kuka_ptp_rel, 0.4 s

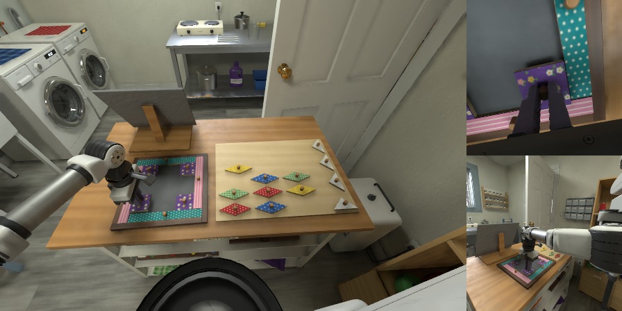R joints -82 92 97 116 91 83 68, 641 185 863, 0 0 -100, -98 20 0, 11. Torso joints 641. Base. Camera 246 -22 1431, 65 -19 -74, -28 -96 0

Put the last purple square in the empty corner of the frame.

PTP_REL {A1 0.30, A2 -0.38, A3 0.94, A4 -0.53, A5 0.55, A6 -0.22, A7 0.69}
GRIP(0.2)
